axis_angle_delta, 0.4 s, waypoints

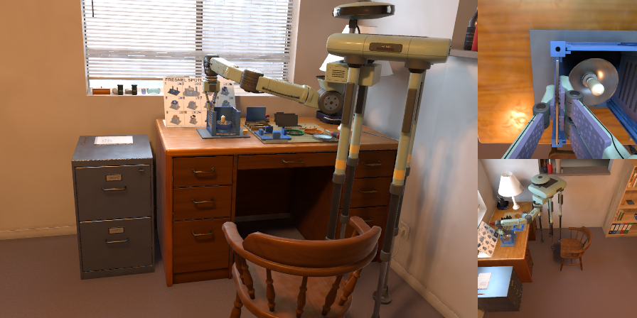R 860 -28 142, 0 0 -100, -75 -67 0, 2. Base. Camera -252 1900 576, 41 -86 -31, -89 -45 5

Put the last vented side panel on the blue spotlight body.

position: 0.0 0.0 -1.2; rotation: -0.46 -0.63 0.62 0.1; gripper: 0.0
base: 0.0 0.0 0.0
